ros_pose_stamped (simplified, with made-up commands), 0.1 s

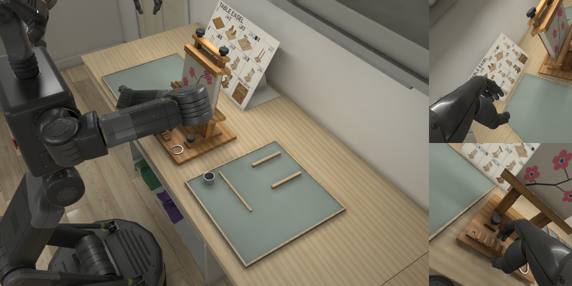R 355 -8 913, 2 2 -100, 100 3 2, 42, tips 15 19 124, 23 76 125, 7 76 125, -10 41 61, -22 39 55. L 497 344 1191, 0 0 -100, -87 50 0, 37, tips 15 -21 124, 21 -73 125, 4 -73 125, -12 -73 122, -27 -75 109. Base. Camera -40 -1010 1887, 37 61 -70, 85 -53 0
right_pose: {position: {x: 0.3549, y: -0.0082, z: 0.9129}, orientation: {x: -0.697, y: -0.717, z: -0.014, w: 0.002}}
right_gripper: {position: 0.0423}
right_thumb: {thumb_x: 0.0152, thumb_y: 0.0185, thumb_z: 0.1239}
right_index: {index_x: 0.0235, index_y: 0.0756, index_z: 0.1250}
right_middle: {middle_x: 0.0067, middle_y: 0.0759, middle_z: 0.1249}
right_ring: {ring_x: -0.0102, ring_y: 0.0406, ring_z: 0.0606}
right_little: {little_x: -0.0217, little_y: 0.0392, little_z: 0.0547}
left_pose: {position: {x: 0.4973, y: 0.3441, z: 1.1906}, orientation: {x: -0.500, y: 0.866, z: 0.001, w: 0.001}}
left_gripper: {position: 0.0368}
left_thumb: {thumb_x: 0.0150, thumb_y: -0.0211, thumb_z: 0.1243}
left_index: {index_x: 0.0210, index_y: -0.0729, index_z: 0.1254}
left_middle: {middle_x: 0.0037, middle_y: -0.0728, middle_z: 0.1254}
left_ring: {ring_x: -0.0120, ring_y: -0.0734, ring_z: 0.1218}
left_little: {little_x: -0.0272, little_y: -0.0752, little_z: 0.1095}
base: {forward: 0.0000, left: 0.0000, turn_left: 0.000}

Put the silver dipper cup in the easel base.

right_pose: {position: {x: 0.3570, y: -0.0243, z: 0.9419}, orientation: {x: -0.725, y: -0.689, z: -0.013, w: 0.001}}
right_gripper: {position: 0.0461}
right_thumb: {thumb_x: 0.0153, thumb_y: 0.0167, thumb_z: 0.1238}
right_index: {index_x: 0.0235, index_y: 0.0770, index_z: 0.1249}
right_middle: {middle_x: 0.0067, middle_y: 0.0780, middle_z: 0.1256}
right_ring: {ring_x: -0.0103, ring_y: 0.0400, ring_z: 0.0642}
right_little: {little_x: -0.0208, little_y: 0.0390, little_z: 0.0587}
left_pose: {position: {x: 0.4972, y: 0.3442, z: 1.1905}, orientation: {x: -0.500, y: 0.866, z: 0.001, w: 0.001}}
left_gripper: {position: 0.0371}
left_thumb: {thumb_x: 0.0149, thumb_y: -0.0212, thumb_z: 0.1243}
left_index: {index_x: 0.0210, index_y: -0.0723, index_z: 0.1254}
left_ring: {ring_x: -0.0119, ring_y: -0.0738, ring_z: 0.1219}
left_little: {little_x: -0.0276, little_y: -0.0750, little_z: 0.1094}
base: {forward: -0.0002, left: 0.0001, turn_left: 0.000}
